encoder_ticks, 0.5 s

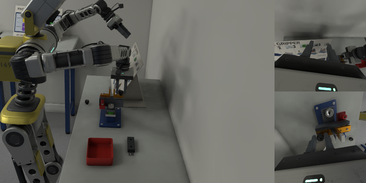R joints 103 1 -108 79 -74 76 164, 440 55 160, 0 0 -100, -100 2 0, 27. L joints 110 80 -79 122 -96 70 32, 462 297 390, 75 -18 -64, -24 -97 0, 45. Torso joints 470. Base. Camera 391 -1369 821, 8 90 -42, 100 -5 8
3216,2060,823,2941,1210,2913,3919,27,3301,2962,1150,3440,961,2850,2408,45,470,0,0,2048

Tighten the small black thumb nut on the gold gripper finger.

3200,2068,863,2943,1183,2947,3473,31,3301,2962,1150,3440,961,2850,2408,45,470,0,0,2048
